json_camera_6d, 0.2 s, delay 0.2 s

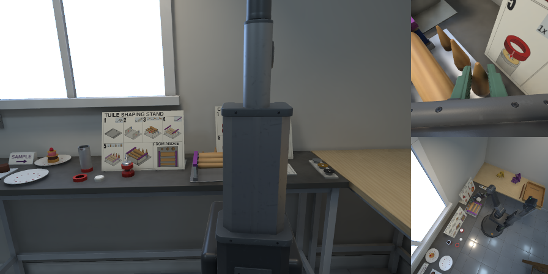R 118 67 1351, -61 52 60, 58 -22 78, 24. Base. Camera 496, -2 -97 -26
{"arm": {"position": [0.118, 0.067, 1.351], "rotation": [-0.538, -0.827, 0.164, 0.581, -0.222, 0.783], "gripper": 0.024}, "base": [0.000, 0.000, 0.000]}

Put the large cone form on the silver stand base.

{"arm": {"position": [0.119, 0.069, 1.352], "rotation": [-0.537, -0.827, 0.166, 0.581, -0.220, 0.784], "gripper": 0.039}, "base": [0.000, 0.000, 0.000]}
